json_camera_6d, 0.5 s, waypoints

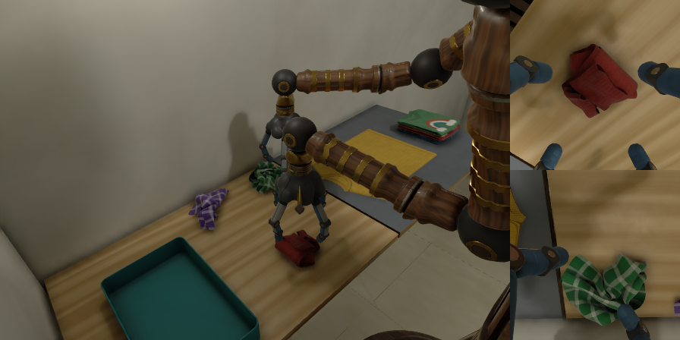R 112 -43 1201, 7 82 57, -99 -1 13, 89, tips 0 -54 179, 146 0 158, 0 54 179, -144 0 160. L 127 147 943, 8 82 57, -78 40 -48, 135, tips 0 78 179, 77 0 179, 0 -76 179, -77 0 179. Base. Camera 778, -8 -82 -57
{"right": {"position": [0.112, -0.043, 1.201], "rotation": [-0.112, 0.578, -0.808, -0.992, -0.010, 0.130], "gripper": 0.089, "thumb": [0.000, -0.054, 0.179], "index": [0.146, 0.000, 0.158], "middle": [0.000, 0.054, 0.179], "ring": [-0.144, 0.000, 0.160]}, "left": {"position": [0.127, 0.147, 0.943], "rotation": [0.623, 0.404, -0.669, -0.778, 0.403, -0.481], "gripper": 0.135, "thumb": [0.000, 0.078, 0.179], "index": [0.077, 0.000, 0.179], "middle": [0.000, -0.076, 0.179], "ring": [-0.077, 0.000, 0.179]}, "base": [0.000, 0.000, 0.000]}

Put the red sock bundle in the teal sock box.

{"right": {"position": [0.112, -0.043, 1.201], "rotation": [-0.111, 0.578, -0.808, -0.992, -0.011, 0.129], "gripper": 0.089, "thumb": [0.000, -0.054, 0.179], "index": [0.146, 0.000, 0.158], "middle": [0.000, 0.054, 0.179], "ring": [-0.147, 0.000, 0.157]}, "left": {"position": [0.132, 0.228, 0.995], "rotation": [0.623, 0.404, -0.670, -0.778, 0.404, -0.481], "gripper": 0.135, "thumb": [0.000, 0.077, 0.179], "index": [0.077, 0.000, 0.179], "middle": [0.000, -0.077, 0.179], "ring": [-0.077, 0.000, 0.179]}, "base": [0.000, 0.000, 0.000]}
